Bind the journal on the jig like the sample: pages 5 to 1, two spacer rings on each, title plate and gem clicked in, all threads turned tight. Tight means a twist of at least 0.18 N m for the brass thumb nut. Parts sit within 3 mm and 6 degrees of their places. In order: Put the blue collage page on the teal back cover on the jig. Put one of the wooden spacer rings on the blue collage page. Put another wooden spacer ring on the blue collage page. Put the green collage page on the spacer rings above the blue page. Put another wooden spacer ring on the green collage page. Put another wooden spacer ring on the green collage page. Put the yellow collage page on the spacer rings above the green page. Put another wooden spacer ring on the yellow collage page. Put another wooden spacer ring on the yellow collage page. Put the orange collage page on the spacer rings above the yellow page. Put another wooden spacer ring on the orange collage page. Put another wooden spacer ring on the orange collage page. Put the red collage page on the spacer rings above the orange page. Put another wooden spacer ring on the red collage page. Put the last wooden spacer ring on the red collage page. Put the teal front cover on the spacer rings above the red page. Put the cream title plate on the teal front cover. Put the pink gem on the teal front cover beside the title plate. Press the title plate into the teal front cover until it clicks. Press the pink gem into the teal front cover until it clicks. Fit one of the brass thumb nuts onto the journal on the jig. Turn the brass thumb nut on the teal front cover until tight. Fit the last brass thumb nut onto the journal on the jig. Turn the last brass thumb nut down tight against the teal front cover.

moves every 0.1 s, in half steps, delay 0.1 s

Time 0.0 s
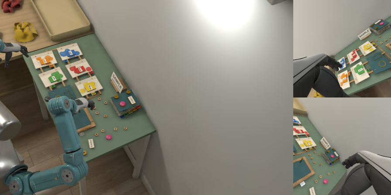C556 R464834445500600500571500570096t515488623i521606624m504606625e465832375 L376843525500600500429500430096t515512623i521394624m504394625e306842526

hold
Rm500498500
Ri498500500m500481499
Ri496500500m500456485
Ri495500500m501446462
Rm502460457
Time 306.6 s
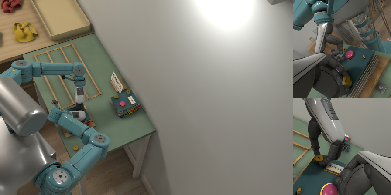C556 R456899475494597524597500525000t521544580i519538620m506543574e488841409 L456897495501600499479501598013t510467623i525437626m505443623e387837503

L494504499502556500500t504481494i497513496
L492504499500552500500
L492504501500538502500
L492504503502520502500t506483495i498516495m500502500
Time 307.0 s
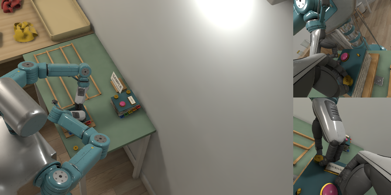C556 R456899475494597524597500526000t521544580i519539620m506543574e488841409 L457897495501600499510500600009t510465623i523437626m506445623e396836501

Ri499504502
Lt507483494
hold
Ri499503502 Lt506486496i499512496m500500499
L489504505t502495499i499504499m500500499
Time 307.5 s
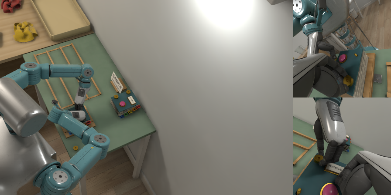C556 R456899475494597524597500525000t521544580i519539620m506543574e488841409 L457897494501600500518500598008t510465623i523438626m506446623e399836500

Lt500501500i500499500m500499500
Lt500501500i500499500
Ri499504502 Lt501501500i500498500m500498501
Ri498505502 L493504505t501502500i500498500m500498500
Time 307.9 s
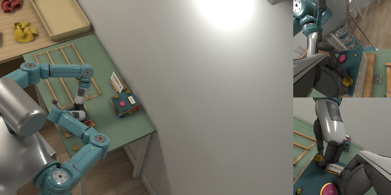C556 R456899475494597524597500525000t521544580i519538620m506543574e488841409 L456897494501600500518500598012t508467623i523436626m506444623e398836500

Lt502505500i500494500m500492501
Ri498506502 Lt505506501m500490501
Lt507506500i501495499m500490501
R500508498 Lt505502501
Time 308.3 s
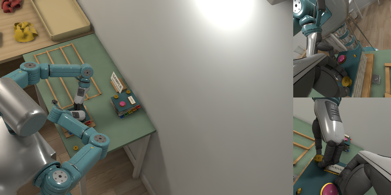C556 R456899475494597524597500525000t521544580i519539620m506543574e488841409 L456897495500600500518500598022t510472624i523433626m506437624e398836500

Lt502499500i501498500m500495501
Ri499504502 L500500500i500502500m500495502
L500496500500496500500t500499500m500494502
Ri499503502 L500496500500474500500i500503500
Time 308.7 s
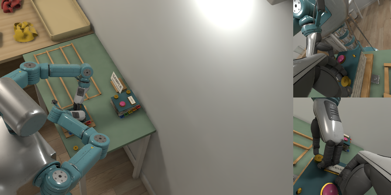C556 R456899475494597524597500526000t521544580i519539620m506543574e488841409 L455897495500600500518500598026t515473624i524430625m506434624e398836500

L502496500500448500500m501496502e451502518
Ri499503502 L502498500500426500500
Ri499503501 L502500500500414500500
L500502500500408500500
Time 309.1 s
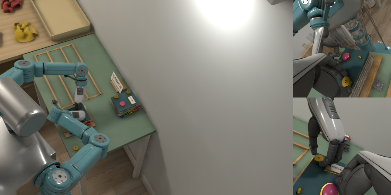C556 R456899475494597524597500525000t521544580i519539620m506543574e488841409 L455896495500600500485500599026t515473624i524433625m507431626e389836503

L500502500500408500500m499499501
Ri499503502 L500502500498418498500m499502499e425498507
L500504500498432498500t500497500i500502500m499505499
L500506500498460500500t500495500i500504500m500507499
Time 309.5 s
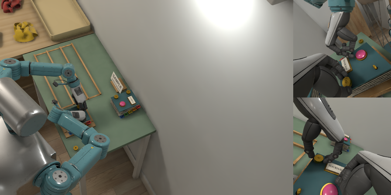C556 R456899475494597524597500525000t521544580i519539620m506543574e488841409 L456897495500600500429499571027t515473624i524433625m506430626e371838505

L502506498500484500500t500498500
Lt501501500i500504500m500506500
Li500504500m500505500
Li500504500m500505500
